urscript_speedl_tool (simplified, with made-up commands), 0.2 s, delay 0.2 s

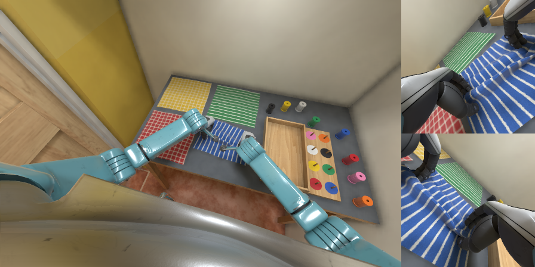R 186 642 324, 1 100 2, 40 -3 91, 31, tips 15 24 124, 21 70 125, 4 72 125. L 28 640 396, -3 100 -7, -41 -8 -91, 30, tips 15 -26 124, 21 -69 125, 4 -72 125. Base. Camera 1437, 0 85 53, 100 0 0

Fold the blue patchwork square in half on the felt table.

right: speedl(in_tool([0.000, 0.000, 0.000, 0.00, 0.00, 0.00]), a=5)
right: rq_move(242)
right: set_thumb([0.010, 0.096, -0.029])
right: set_index([0.000, -0.064, -0.020])
right: set_middle([0.000, -0.036, -0.010])
left: speedl(in_tool([0.000, 0.000, 0.000, 0.00, 0.00, 0.00]), a=5)
left: rq_move(184)
left: set_thumb([-0.005, 0.030, 0.011])
left: set_index([0.000, -0.021, 0.005])
left: set_middle([0.000, -0.004, 0.004])
set_base([0.000, 0.000, 0.00])
